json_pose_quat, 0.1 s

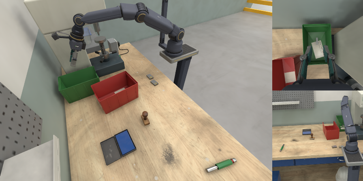R 790 -57 235, 50 -4 -86, 0 -100 5, 34. Camera 710 666 596, -26 -65 -71, -90 44 -7
{"arm": {"position": [0.790, -0.057, 0.235], "rotation": [0.025, 0.965, 0.009, 0.261], "gripper": 0.034}}

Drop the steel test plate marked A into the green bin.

{"done": true}
